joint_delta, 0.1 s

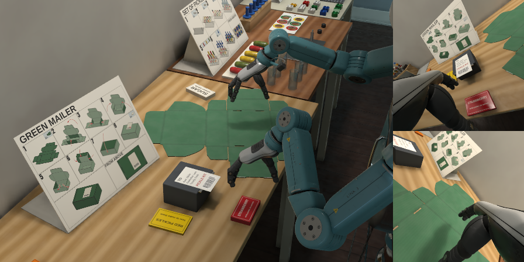R joints 47 36 -26 82 47 -78 -1, 579 -308 975, -9 -3 -100, 95 31 -9, 96, tips 15 -12 123, 21 106 124, 4 106 125. L joints 37 19 -45 120 9 -115 64, 436 125 976, -8 -3 -100, -95 -31 8, 96, tips 15 12 123, 21 -106 124, 4 -106 125. Torso joints 373. Base. Camera 155 1263 1912, 31 -77 -55, -93 -37 0

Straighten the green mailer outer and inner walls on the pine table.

R500500500498500501499500t500500500i500499500 L501499499498500500500500t500500500i500500500m500500500 B501499500
